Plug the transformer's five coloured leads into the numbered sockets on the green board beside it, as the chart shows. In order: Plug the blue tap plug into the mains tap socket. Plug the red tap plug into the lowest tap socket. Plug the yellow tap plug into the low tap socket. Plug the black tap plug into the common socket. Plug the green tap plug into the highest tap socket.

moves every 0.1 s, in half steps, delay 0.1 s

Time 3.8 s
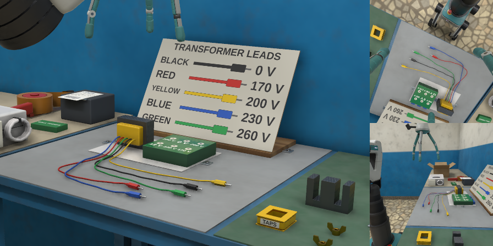C514 R478529533500600500421500561175t500404700i583548700m417548700e516446453

R497498500
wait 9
R494506499497492500500t500506500i495497500m505497500
R492518499493482501500t500512500i490494500m510494500
R489536499488466502500t500512500i490494500m510494500
R486550499483454504500t500511500i491495500m509495500
R485560497480444504500t500511500i490495500m510495500
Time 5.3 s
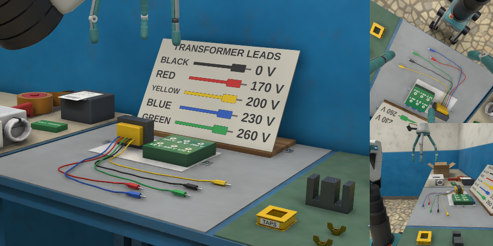C514 R477533533499600496415501552154t500417700i572542700m428542700e516447456

R485566497478438505500t500511500i491495500m509495500
R483570498475434505500t500511500i491495500m509495500
R483572498475434505500t500511500i491494500m509494500
R483572498475434505500t500511500i491494500m509494500
R483572498475434505500t500511500i490494500m510494500
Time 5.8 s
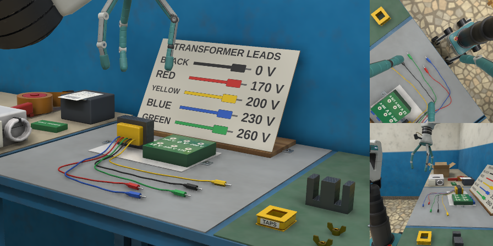C514 R475546531501598480401503512119t500435700i557533700m443533700e517456468

R482572497475434505500t500511500i490495500m510495500
R482572497475434505500t500511500i490495500m510495500e479546572
R483572498475432505500t500512500i490494500m510494500e474544571
R483572498475432505500t500512494i490494499m510494499
R483572498475432505500t500512483i490494489m510494489
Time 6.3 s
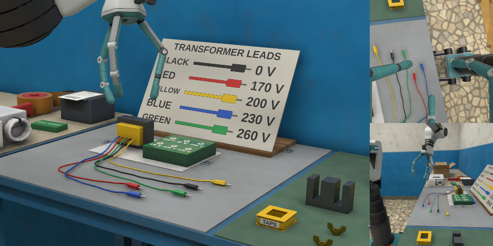C514 R472560530510594466406498467082t500454700i542524700m458524700e513465483

R482572500477432506500t500512471i490494478m510494478
R483572501477434506500t500511476i490494471m510494471
R482572500475432505500t500511486i491495479m509495479
R482574500475432505500t500511496i491495490m509495490
R483574501475432505500t500506499i492495498m508495498
